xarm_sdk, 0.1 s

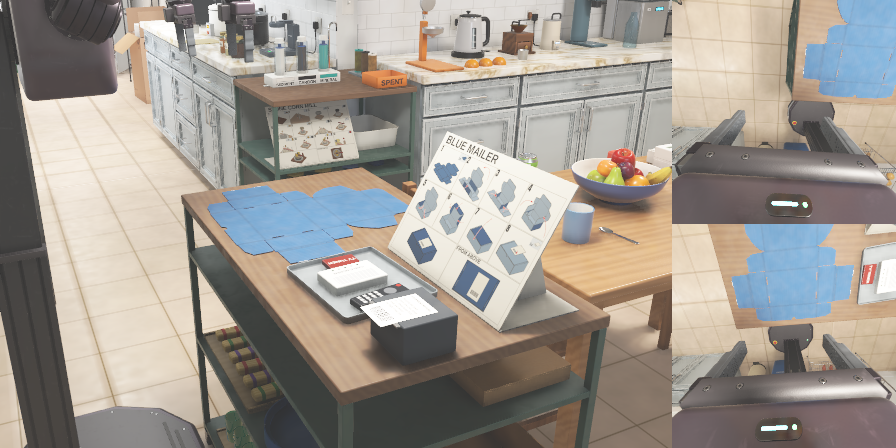R 442 40 1281, 0 0 -100, 0 -100 0, 110. L 394 357 1253, 7 -3 -100, -4 -100 2, 110. Base. Camera -98 -1612 1545, 40 84 -38, 90 -43 -1
right.set_servo_cartesian([441.6, 40.2, 1281.2, 179.9, 0.1, 0.0])
right.set_gripper_position(850)
left.set_servo_cartesian([394.1, 356.8, 1253.5, 178.7, -4.3, -2.1])
left.set_gripper_position(850)
base.move(0.0, 0.0, 0.0)

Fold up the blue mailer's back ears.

right.set_servo_cartesian([442.0, 41.7, 1280.9, 179.9, 0.1, 0.0])
left.set_servo_cartesian([412.9, 367.9, 1246.1, 178.4, -8.8, -3.4])
